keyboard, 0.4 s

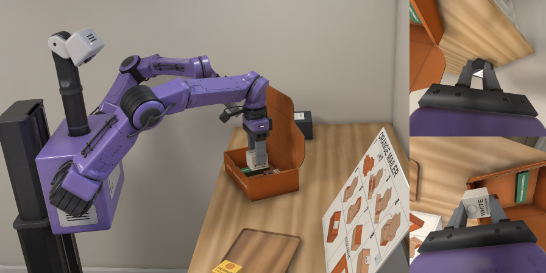R 96 610 1376, 0 100 -1, -25 1 97, 49. L 54 583 1724, 52 84 16, -29 0 96, 27. Base. Camera 742, -3 36 93, 100 10 0

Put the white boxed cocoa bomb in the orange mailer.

R> a2 f73 w15 q1 x5
